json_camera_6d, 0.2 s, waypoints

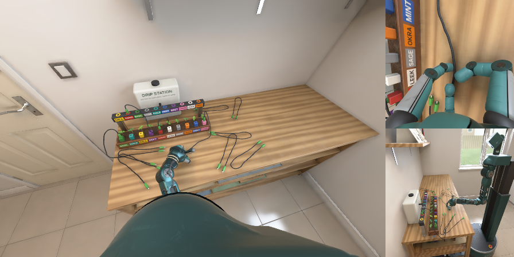R -63 139 785, 18 2 98, -22 97 2, 10, tips 0 0 152, 17 10 113, -17 10 113. Base. Camera 708, 0 -64 -77
{"arm": {"position": [-0.063, 0.139, 0.785], "rotation": [0.957, 0.224, -0.185, -0.224, 0.974, 0.022], "gripper": 0.010, "thumb": [0.000, 0.000, 0.152], "index": [0.017, 0.010, 0.113], "middle": [-0.017, 0.010, 0.113]}, "base": [0.000, 0.000, 0.000]}

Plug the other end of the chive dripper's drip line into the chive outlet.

{"arm": {"position": [-0.063, 0.128, 0.772], "rotation": [0.956, 0.224, -0.187, -0.225, 0.974, 0.020], "gripper": 0.011, "thumb": [0.000, 0.002, 0.152], "index": [0.017, 0.010, 0.113], "middle": [-0.017, 0.010, 0.113]}, "base": [0.000, 0.000, 0.000]}
